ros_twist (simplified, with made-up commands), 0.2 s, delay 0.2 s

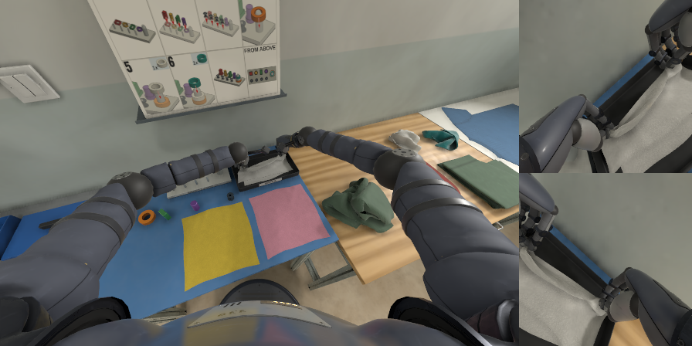R 717 -104 51, 4 6 -100, 87 49 6, 0, tips 16 46 122, 20 58 126, 4 54 126, -12 49 121, -28 50 109. L 645 67 46, 0 -5 -100, -99 -16 1, 0, tips 12 -44 121, 22 -51 126, 3 -56 126, -13 -47 122, -28 -49 109. Base. Head 0 52. Camera 126 0 660, 62 0 -79, 0 -100 0

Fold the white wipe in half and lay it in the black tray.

right_twist: {linear: {x: 0.033, y: 0.015, z: -0.035}, angular: {x: 0.00, y: -0.08, z: 0.01}}
right_gripper: {position: 0.000}
right_thumb: {thumb_x: 0.000, thumb_y: 0.000, thumb_z: 0.000}
right_index: {index_x: 0.000, index_y: 0.000, index_z: 0.000}
right_middle: {middle_x: 0.000, middle_y: 0.000, middle_z: 0.000}
right_ring: {ring_x: 0.000, ring_y: 0.000, ring_z: 0.000}
right_little: {little_x: 0.000, little_y: 0.000, little_z: 0.000}
left_twist: {linear: {x: 0.032, y: 0.011, z: -0.028}, angular: {x: 0.00, y: 0.00, z: 0.00}}
left_gripper: {position: 0.000}
left_thumb: {thumb_x: 0.000, thumb_y: 0.000, thumb_z: 0.000}
left_index: {index_x: 0.000, index_y: 0.000, index_z: 0.000}
left_middle: {middle_x: 0.000, middle_y: 0.000, middle_z: 0.000}
left_ring: {ring_x: 0.000, ring_y: 0.000, ring_z: 0.000}
left_little: {little_x: 0.000, little_y: 0.000, little_z: 0.000}
cmd_vel: {linear: {x: 0.000, y: 0.000}, angular: {z: 0.00}}
head: {pan: 0.00, tilt: 0.00}
